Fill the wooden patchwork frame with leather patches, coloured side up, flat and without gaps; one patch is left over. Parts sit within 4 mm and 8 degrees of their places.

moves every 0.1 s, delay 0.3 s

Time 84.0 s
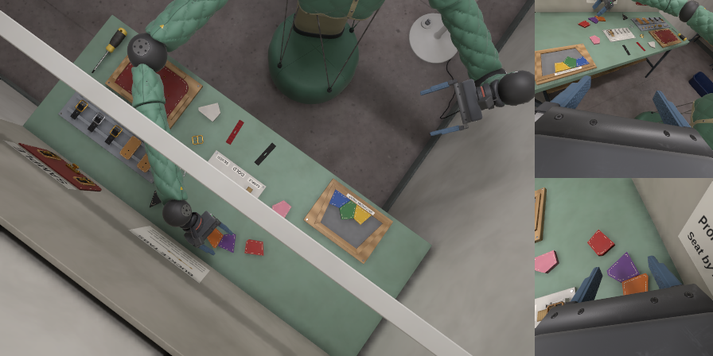C586 R463801218557566451435501424081e411755371 L617742316417554484477493597110e717816368

R506509501500498501500
hold
R500498501500500500500
hold
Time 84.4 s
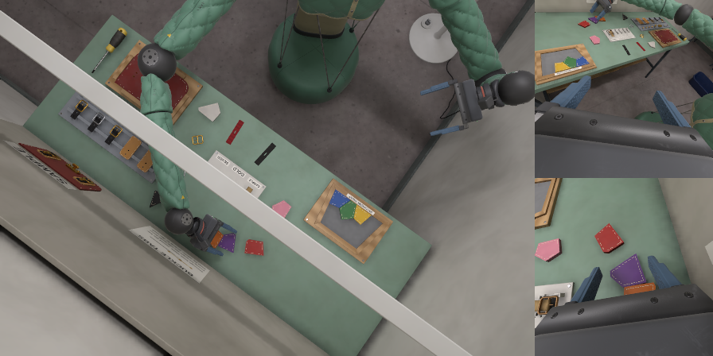C586 R468807218564566461448500415081e416761366 L617742316417554484477493597110e717816368

R500500501
R502506500e510504491
R504511498500500500495
R504509499
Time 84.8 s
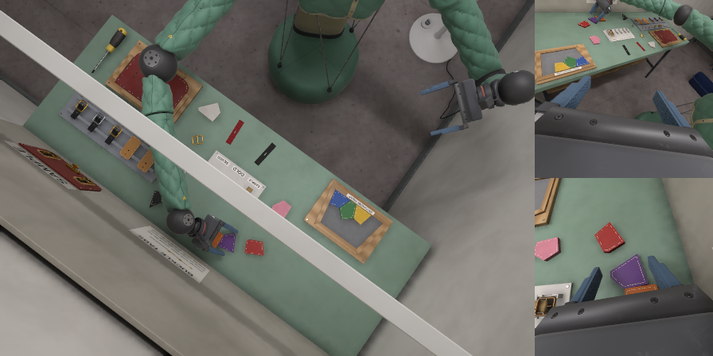C586 R468807218564566461448500414081e417761366 L617742316417554484477493597110e717816368

R502504500
hold
hold
R500498502500500500496
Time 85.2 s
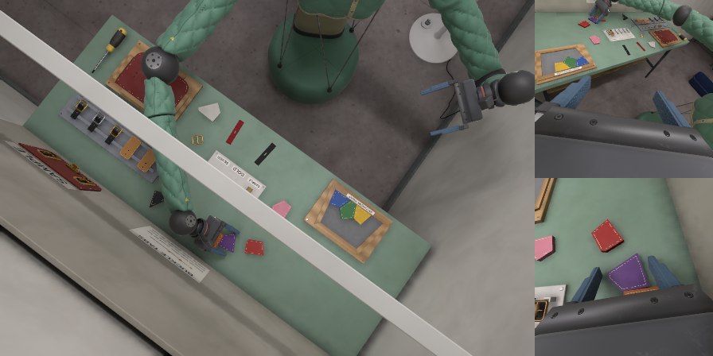C586 R470811217564566461448500414081e418762364 L617742316417554484477493597110e717816368

hold
R500499501500500500494
hold
hold
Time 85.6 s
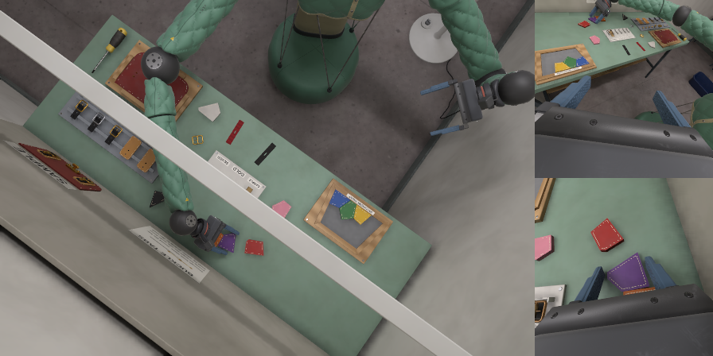C586 R470812217564566461448500414072e418762365 L617742316417554484477493597110e717816368

R500498501500500500491
hold
hold
hold
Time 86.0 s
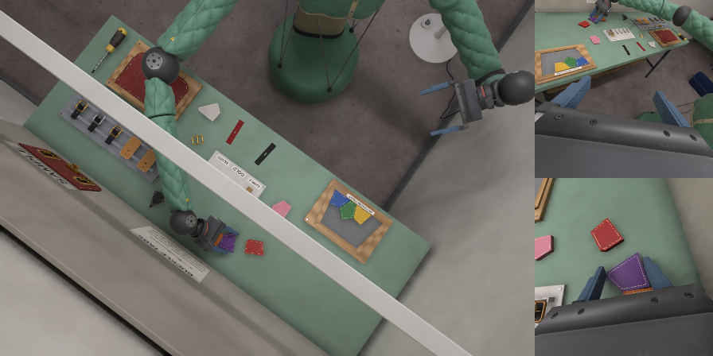C586 R470812217564566461448500414066e418762364 L617742316417554484477493597110e717816368

R500489502500500500492
R501479502
R506468502499501500500
R514463502499503500500
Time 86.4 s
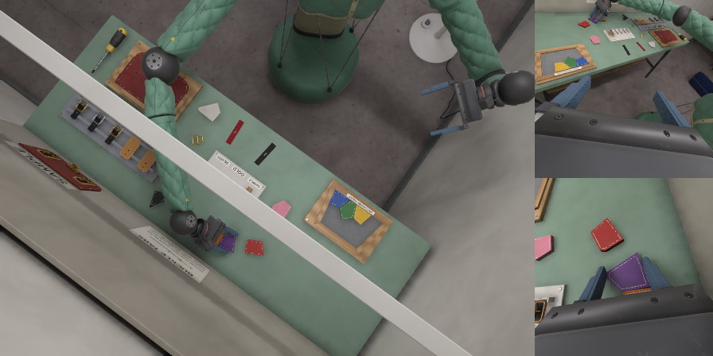C586 R470812217564566461448500414062e418762364 L617742316417554484477493597110e717816368

R527466504500507500500
R540475505500510500500
R548486506500512500500e505480493
R551494505500513500500e509480491
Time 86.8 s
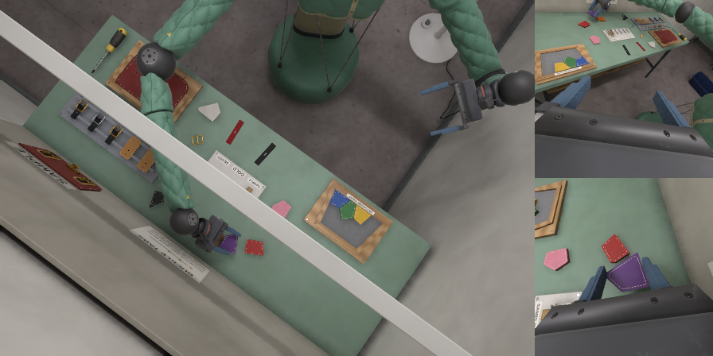C586 R474799218563566459445500416062e417757365 L617742316417554484477493597110e717816368

R552497506500513500500
R552498507500513500500
R552499507500514500500
R552498506500514500500
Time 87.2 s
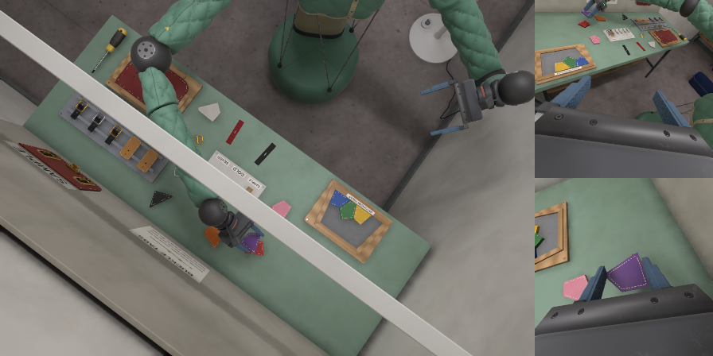C586 R494794219555566449431500427062e416747366 L617742316417554484477493597110e717816368

R551498506500513500500e533465477
R550498507500513500500e537468476
R551498507500514500500e538479476
R550498507500514500500e538492475
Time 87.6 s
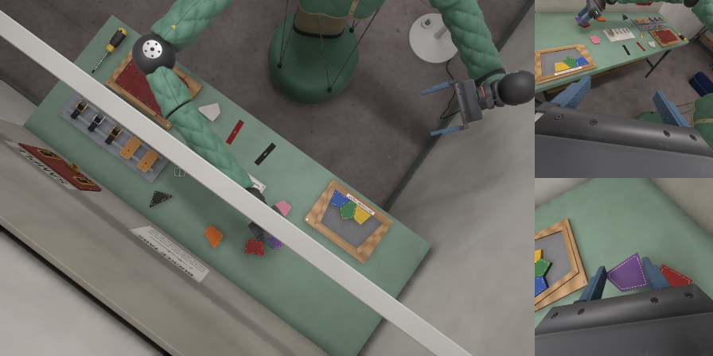C586 R516795221543566439419500442062e422733360 L617742316417554484477493597110e717816369

R549499507500514500500e537503475
R551498507500514499500e540507474
R552499507500514499500e543508474
R550499506500513500500e545509475
